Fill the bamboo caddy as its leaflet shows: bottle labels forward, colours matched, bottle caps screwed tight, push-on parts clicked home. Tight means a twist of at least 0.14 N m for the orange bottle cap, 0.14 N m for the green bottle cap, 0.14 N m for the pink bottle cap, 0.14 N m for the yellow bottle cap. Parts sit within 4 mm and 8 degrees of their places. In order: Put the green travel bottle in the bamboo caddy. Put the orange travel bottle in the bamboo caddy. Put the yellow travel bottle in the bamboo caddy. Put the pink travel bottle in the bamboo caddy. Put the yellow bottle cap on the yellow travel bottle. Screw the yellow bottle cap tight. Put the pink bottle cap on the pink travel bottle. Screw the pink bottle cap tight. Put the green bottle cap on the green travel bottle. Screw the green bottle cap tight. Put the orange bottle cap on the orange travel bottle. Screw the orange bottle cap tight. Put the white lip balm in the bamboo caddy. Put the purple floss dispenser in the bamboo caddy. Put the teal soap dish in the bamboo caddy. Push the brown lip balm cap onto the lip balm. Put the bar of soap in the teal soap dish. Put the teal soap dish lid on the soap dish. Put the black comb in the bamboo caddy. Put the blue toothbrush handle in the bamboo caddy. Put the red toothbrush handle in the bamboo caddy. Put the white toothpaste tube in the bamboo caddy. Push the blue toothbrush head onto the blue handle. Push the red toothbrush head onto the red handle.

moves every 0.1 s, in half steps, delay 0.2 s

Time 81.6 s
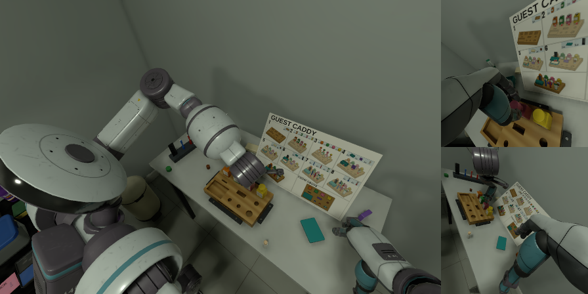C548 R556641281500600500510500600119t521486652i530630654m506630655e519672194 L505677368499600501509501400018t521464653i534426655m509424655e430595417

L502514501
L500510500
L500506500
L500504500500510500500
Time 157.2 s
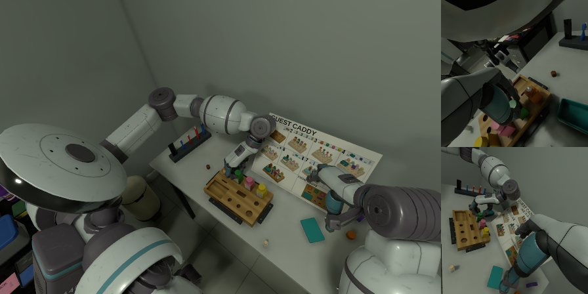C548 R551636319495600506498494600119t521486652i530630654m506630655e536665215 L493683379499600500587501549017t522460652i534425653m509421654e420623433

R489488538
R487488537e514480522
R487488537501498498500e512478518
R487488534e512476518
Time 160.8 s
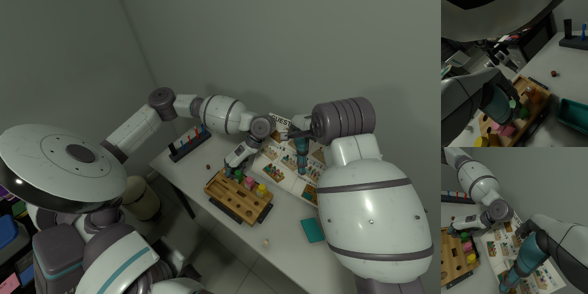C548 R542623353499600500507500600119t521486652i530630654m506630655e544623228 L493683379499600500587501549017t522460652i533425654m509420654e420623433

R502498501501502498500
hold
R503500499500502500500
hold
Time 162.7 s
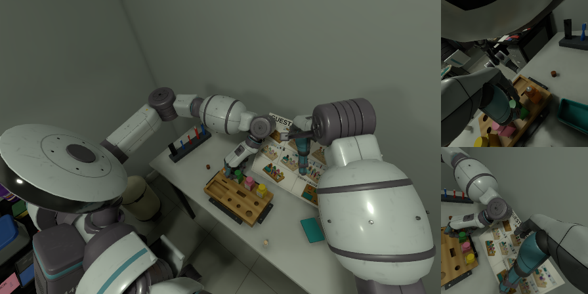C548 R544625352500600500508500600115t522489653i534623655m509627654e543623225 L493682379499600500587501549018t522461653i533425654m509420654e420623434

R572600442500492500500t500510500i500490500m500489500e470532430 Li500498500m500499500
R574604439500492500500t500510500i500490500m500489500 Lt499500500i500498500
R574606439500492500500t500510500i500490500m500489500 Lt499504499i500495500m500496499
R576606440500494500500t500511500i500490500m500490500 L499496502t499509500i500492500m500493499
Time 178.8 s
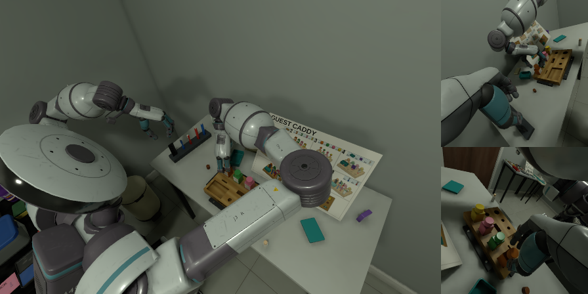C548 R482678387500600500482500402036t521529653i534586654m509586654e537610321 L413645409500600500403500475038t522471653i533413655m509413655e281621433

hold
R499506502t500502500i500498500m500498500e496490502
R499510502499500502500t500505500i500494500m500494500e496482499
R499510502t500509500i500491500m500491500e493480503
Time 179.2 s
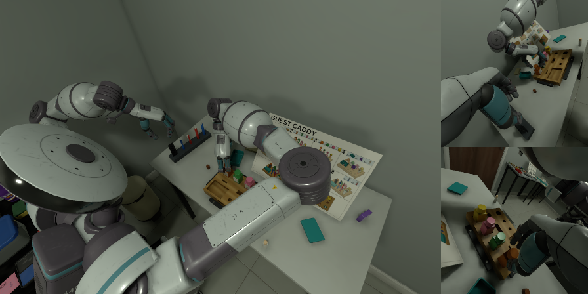C548 R482678387501600500482500402035t521530653i534586654m509586654e537609322 L414645409500600500403500475038t522471653i533413655m509413655e281621433

R500506500t500510500m500495500e494482501
R500504500t500503500i500495500m500495500e496490502
R500502500502502501500t500499500i500499500m500498500e501496496
R500500500502518501500t501505498i499497499m500496498e505498489
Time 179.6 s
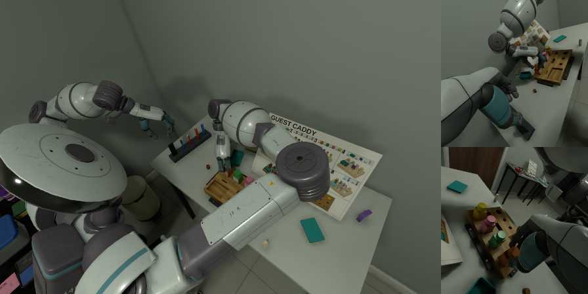C548 R482680387500600500483500402021t521537653i534578655m509579655e536606322 L413645409500600500403500475038t522471653i533413655m509413655e281621433

R500500500500540500500t501512496i499495498m500495497
R502500501500566500500t502514496i499495498m500494497
R503502499500586500500t501514497i499494498m500493498
R503500499502596501500t501513497i499493498
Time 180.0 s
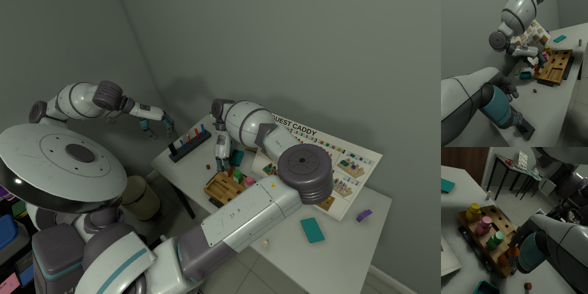C548 R481680387500600500458500409019t521538652i534577654m509578654e538607318 L413645409500600500403500475038t522471653i533413655m509413655e281621433

R503498499501598503500e534508417
R501498498501598503500e529496409
R501500498502600501500
R501500498502600501500e523490397
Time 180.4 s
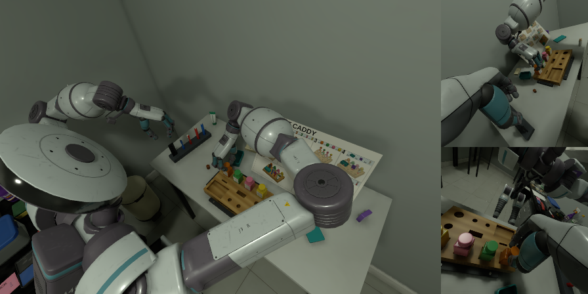C548 R482680387501600499410500456019t521538653i534576654m509578654e544608303 L414645409500600500403500475038t522471653i533413655m509413655e281621433

R503498499503598502500
R503498499503598502500
R501500498503598502500
R500500500503592502500e494456419
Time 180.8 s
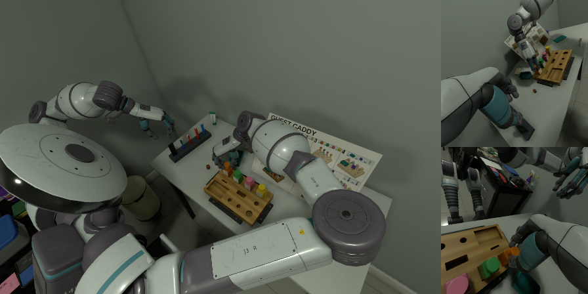C548 R482680387501600499403501524019t521538653i534576654m509578654e548605284 L414645409500600500403500475038t522471653i533413655m509413655e281621433

R498500499503584502500
R498498499503572499500e476426457
R498498499503560499500
R498498499503552499500e472432484
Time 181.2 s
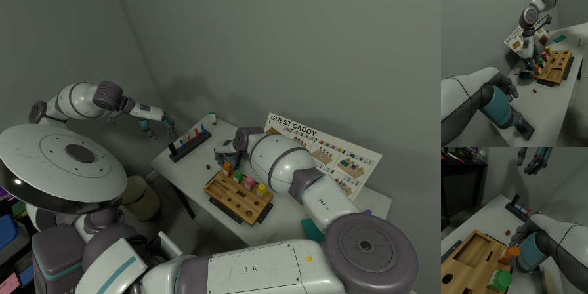C548 R482680387500600499434500575019t521538653i534576654m509577654e545594271 L414645409500600500403500475038t522471653i533413655m509413655e281621433

R498500499503550499500e478450490
R498500499501550498500e487472494
R498500499500550500500e498496496
R500500500500550500500e508518498
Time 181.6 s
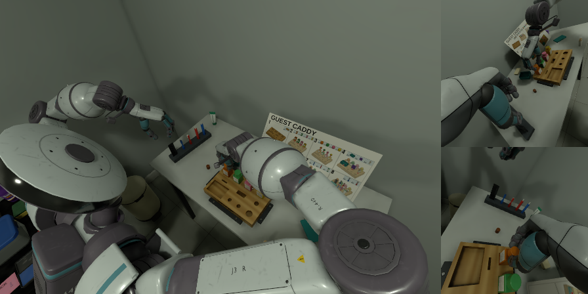C548 R481680387499600500465500594019t521538653i534576654m509578654e541584269 L413645409500600500403500475038t522471653i533413655m509413655e281621433

R500500500501552498500e517538504
R500500500499560497500e523554515
R500500500501574498500e526566534
R501500503501584498500e522570560
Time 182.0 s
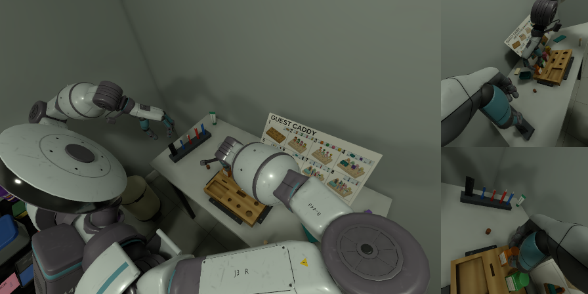C548 R481680387499600500496500600019t521538653i534576654m509578654e542588269 L414645409500600500403500475038t522471653i533413655m509413655e281621433

R499500502501592498500e513562588
R499502502498596499500
R499500502499598497500
R499500502498600496500e459468634
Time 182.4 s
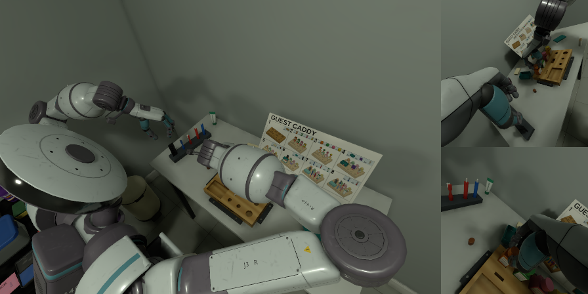C548 R482680387498600501561501579018t521538653i534576654m509577654e546602284 L414645409500600500403500475038t522471653i533413655m509413655e281621433

R497502501495600497500e451456628
R497502501495598497500e445456619
R499502502495598497500
R500502500497598498500e455486590
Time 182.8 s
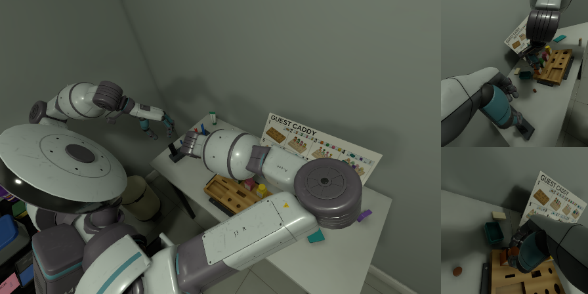C548 R482681387498600501598501522018t521538653i534576654m509577654e538595308 L413645409500600500403500475038t522471653i533413655m509413655e281621433

R500502500496598499500t503513496i499494498e450464572
R500502500496586499500e440440558
R497502501496562499500e436420539
R497500501496542499500e411384530
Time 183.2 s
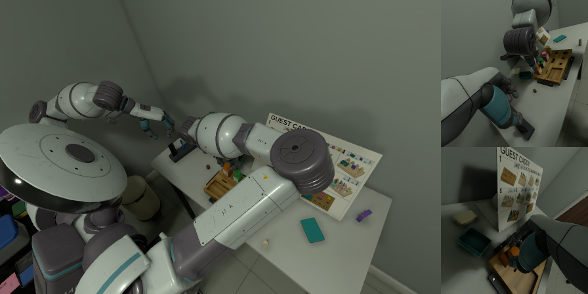C548 R482681387499600501590501456018t522538652i534576654m509577654e529589322 L414645409500600500403500475038t522471653i533413655m509413655e281621433

R500500500498528499500e405382521
R502498501498516499500e437426511
hold
hold
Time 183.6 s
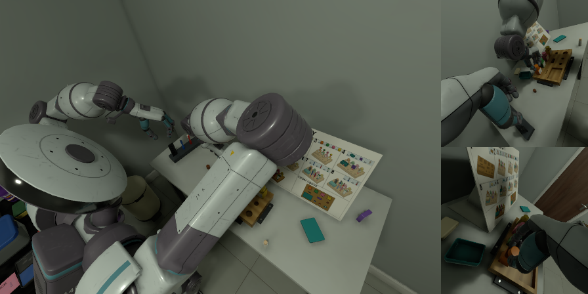C548 R481681387500600500578500438018t522538652i534576654m509577654e516571326 L413645409500600500403500475038t522471653i533413655m509413655e281621433

hold
hold
Rt501512497i499495499
R500498500t500505499i500498500m500497499
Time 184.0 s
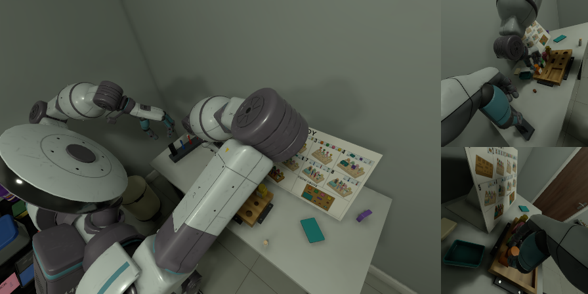C548 R482681387500600500578500437018t522538652i534576654m509577654e513569326 L414645409500600500403500475038t522471653i533413655m509413655e281621433

Rt500499500i500500499m500500499
R500498500i500500499m500501500
Ri500501500
R500498500500496500500t500500499i500501500m500501500
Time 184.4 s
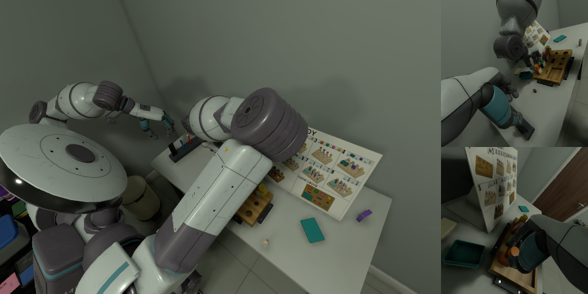C548 R482680387500600500578500437021t522536653i534577654m509578654e513568326 L414645409500600500403500475038t522471653i533413655m509413655e281621433

R500494500500480500500t500499500i500502500m500502500e525520488
R500488500500460500500t500494500i500507500m500507500e552546477
R501492498502434501500t500493500i500507500m500507500e559548462
R501498498502414501500t499495500e563548448
